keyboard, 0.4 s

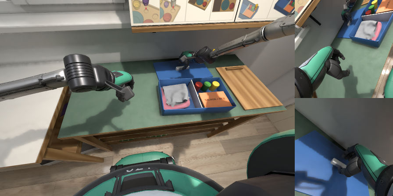R 235 459 553, -3 98 20, -20 -20 96, 36, tips 15 21 124, 21 73 126, 4 73 125, -12 73 122, -28 75 109. L -77 358 248, -1 100 0, -45 -1 -89, 25, tips 15 -19 124, 15 -75 126, 6 -44 74, -10 -40 66, -21 -39 59. Base. Head -8 49. Camera 504, 2 84 54, 100 -2 0

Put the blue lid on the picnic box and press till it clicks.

R> f13 x1 L> x1
